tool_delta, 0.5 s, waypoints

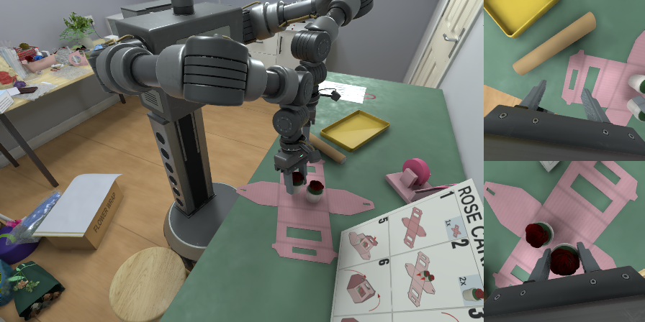R 152 529 479, 16 97 -20, -76 0 -65, 48. L 213 494 682, 9 99 -4, -20 -2 -98, 68. Base. Camera 585, -1 67 74, 100 2 0

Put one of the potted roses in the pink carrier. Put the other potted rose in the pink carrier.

R500500502500500500497 L498489500501497496500 B500500500
